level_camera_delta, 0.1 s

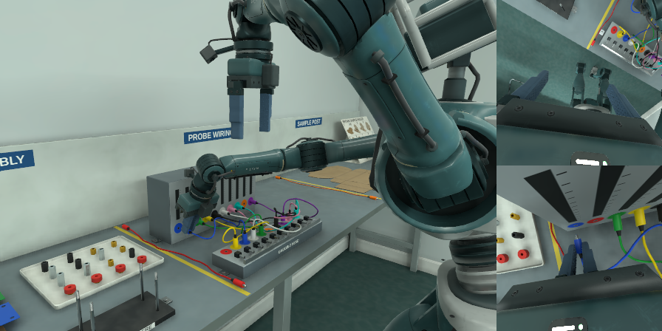R -166 389 909, -34 90 27, 65 1 76, 13. L 8 72 633, 0 100 0, 43 0 90, 110. Base. Camera 450, 0 22 98, 100 -1 0

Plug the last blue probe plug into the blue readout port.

R487501510499501498488 L500500500 B500500500
